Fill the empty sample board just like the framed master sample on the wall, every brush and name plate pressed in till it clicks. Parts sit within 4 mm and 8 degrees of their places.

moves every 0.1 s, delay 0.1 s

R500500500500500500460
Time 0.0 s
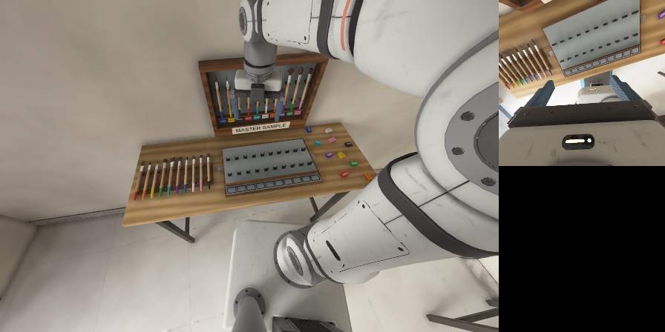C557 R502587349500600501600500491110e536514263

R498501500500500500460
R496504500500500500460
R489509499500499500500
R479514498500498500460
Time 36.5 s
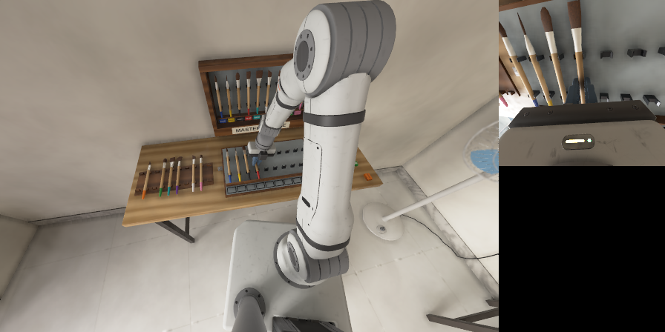C557 R503664358481598497597519516009e526528310

R500500500
hold
hold
hold
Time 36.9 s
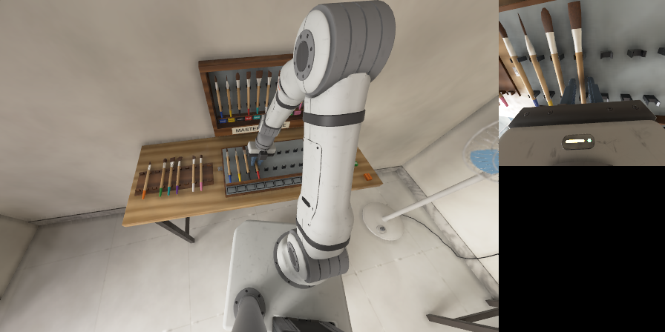C557 R503663359481598497597519516022e526528310

R500496500
R500492500
R498486499
R495483499
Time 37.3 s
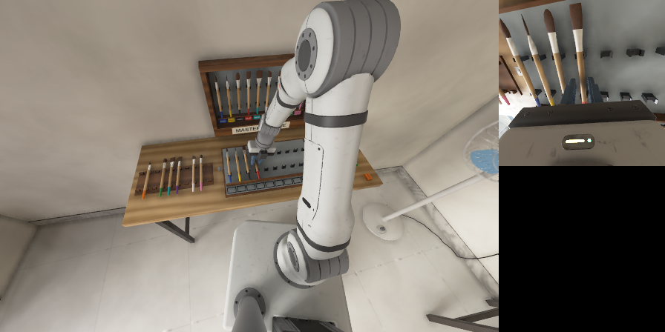C557 R503659358481598497597519516022e526527308

R484481497500500499500
R472482495500500498500
R458485492500500498500
R449489490500500497500
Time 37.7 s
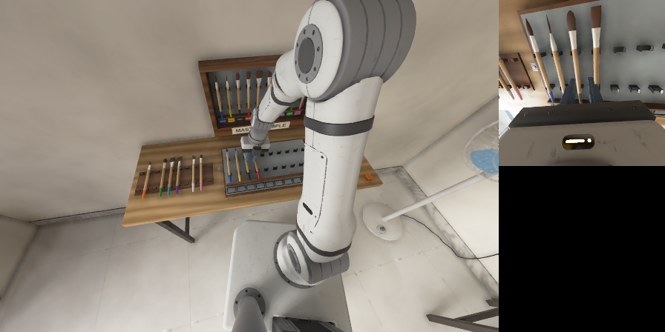C557 R489653356484599497597516515022e522524302

R444494489500500497500
R443498489501500497500
R443500489501500497500
R443500489500500497500
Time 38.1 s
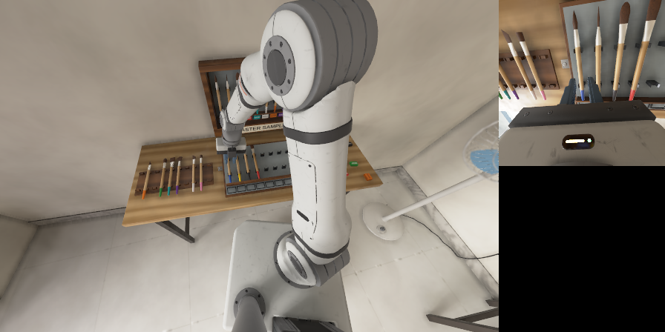C557 R465652351489599499598511516022e511526300

R442500489500500498500
R443501489500500498500
R443500489500500497500
R443500489500500497500
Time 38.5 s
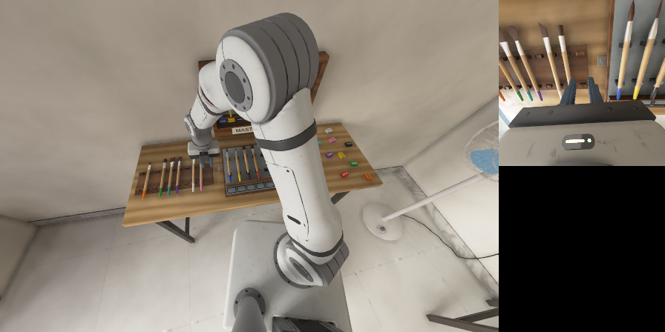C557 R445652347493600499599507515022e498530300

R443502489501500498500
R443505489501500498500
R444508489500500497500
R448510490500500497500
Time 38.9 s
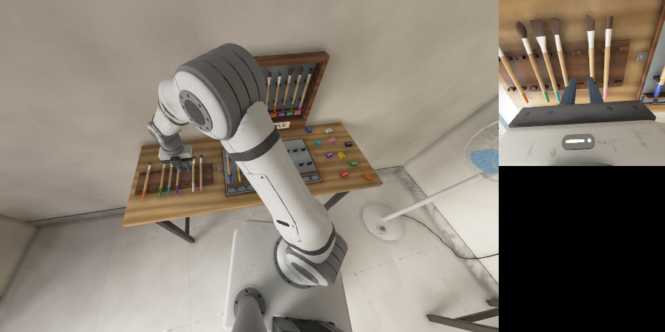C557 R418654342499600499599501515022e483539300

R459511492
R471511494500500499500
R484509497
R494507499
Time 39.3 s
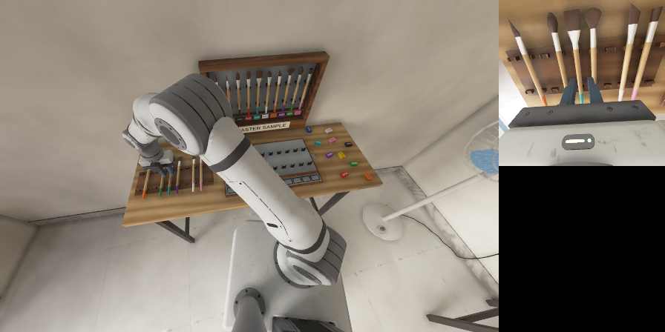C557 R408658340501600499599500515022e474547300

hold
hold
hold
R500504500
R500509500501499500500
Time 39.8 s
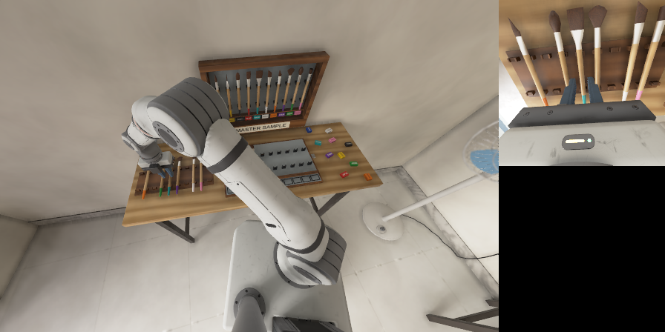C557 R407659340500600500599500515022e473547300

R500514499
R500515499
R500513500
R500509500
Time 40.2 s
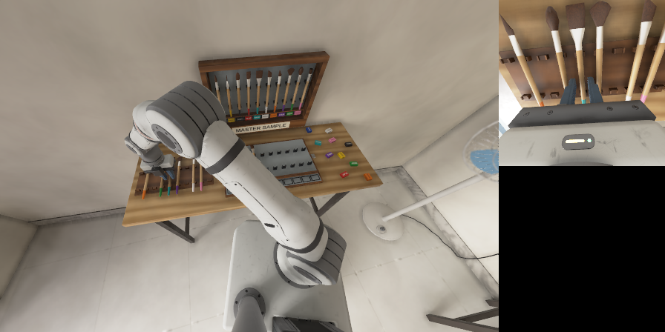C557 R407664340500600500599500516022e471550301

R500504500
hold
R500500500
R500500500500500500478
hold
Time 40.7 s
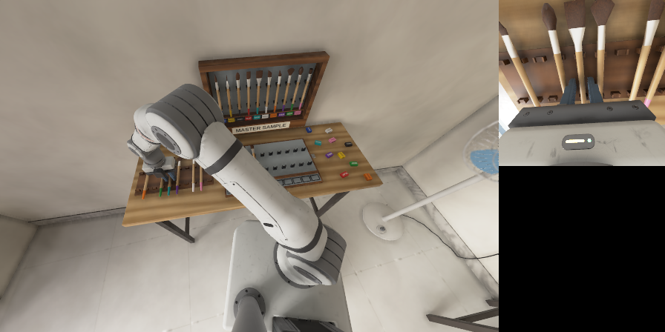C557 R407666340500600500599500516022e471551302

hold
hold
hold
hold
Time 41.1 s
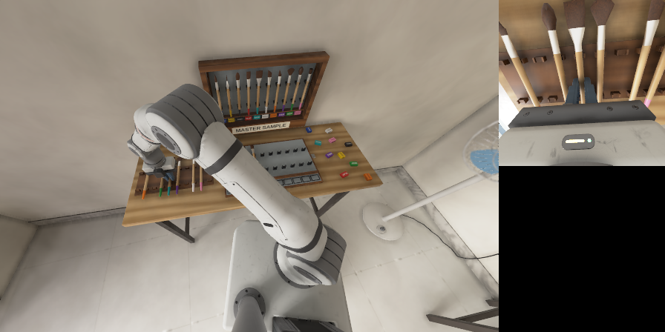C557 R407666340500600500599500516009e471551302

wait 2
R500495500
R500490500
R502483500
R505479501
R516476503500500501500
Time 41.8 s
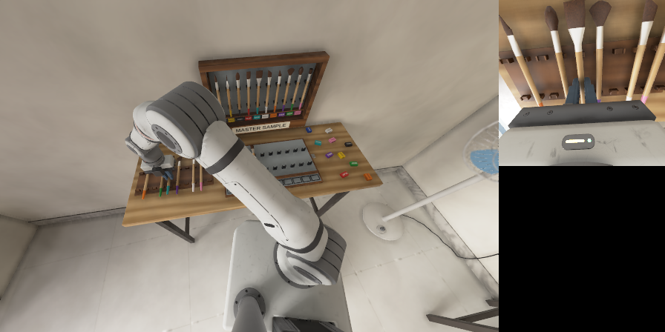C557 R408661340500600500599500516009e473547300

R528477506499500502500
R542481508499500502500
R550487510499500502500
R555493511500500502500
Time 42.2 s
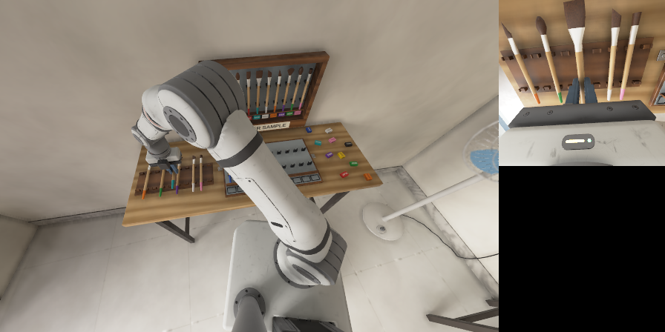C557 R424652343497600499599503516009e486537299

R557498512500500503500
R557500512500500503500
R556500511500500502500
R556499511500500502500
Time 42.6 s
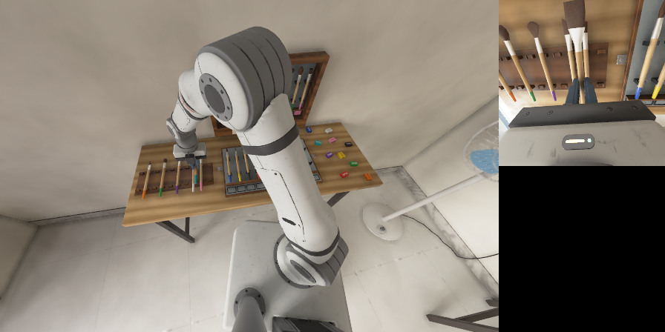C557 R444652347492600499598508516009e499530300

R556499511499500502500
R556500512499501502500
R556500512500500502500
R556500511500500503500
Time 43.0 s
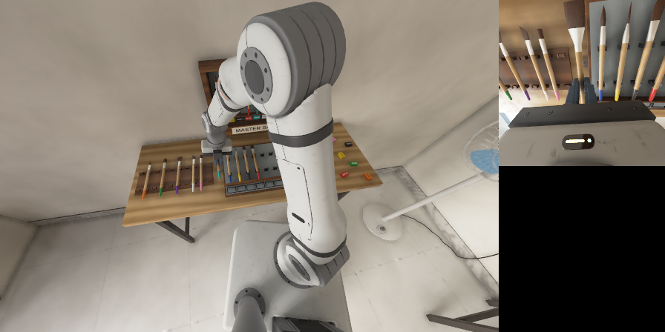C557 R471652353488599498598512516009e512526300

R556500511500500503500
R556502512499500502500
R556503512499500502500
R555506511500500502500
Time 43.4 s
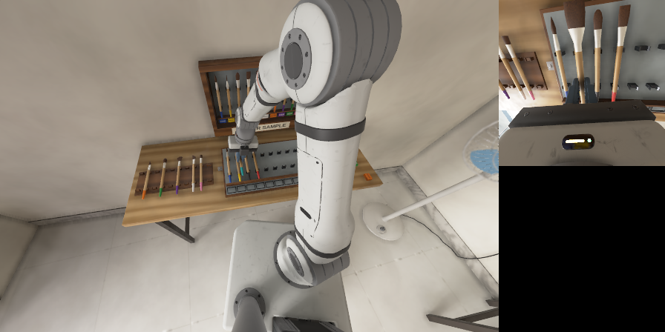C557 R491652357484599497597516516009e523524302

R551508510500500502500
R540509508
R528509506500500501500
R515507503
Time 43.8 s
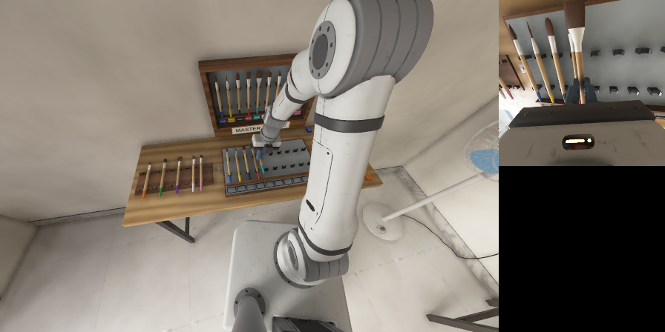C557 R511655361481598497597519516009e531525306

R506505501
hold
hold
hold
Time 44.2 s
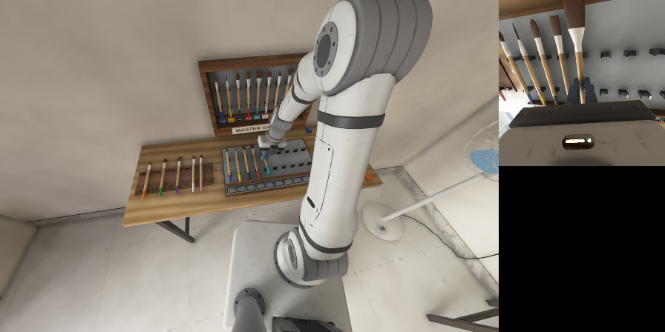C557 R513657361481598497597519516009e531526307

R500505499
R501511497
R501513497
R501512498
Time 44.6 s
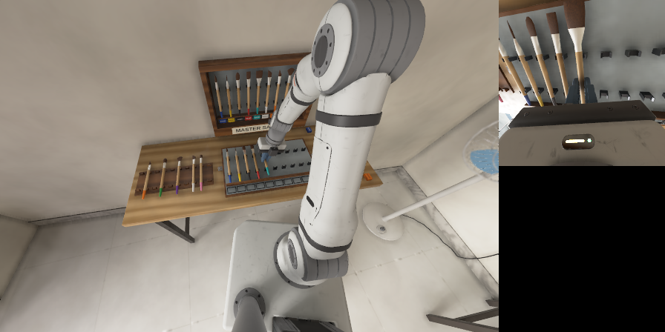C557 R514661360481598497597519516009e531527309

R500510499
R500509499
R500507499
R500507499
